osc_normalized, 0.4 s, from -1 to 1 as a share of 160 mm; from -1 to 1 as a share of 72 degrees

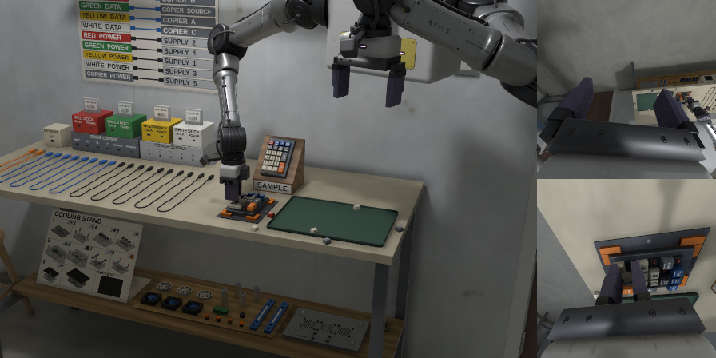R 137 -427 59, 0 0 -100, -93 -36 0, 18. L 523 225 538, 0 0 -100, 0 -100 0, 94. Base. Camera 1516 783 800, -74 -58 -35, -62 79 1

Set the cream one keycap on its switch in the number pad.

[-0.018, -0.047, -0.021, 0.001, 0.000, -0.029, 0.71, 0.000, 0.000, 0.000, 0.000, 0.000, 0.000, -1.00, 0.000, 0.000, 0.000]
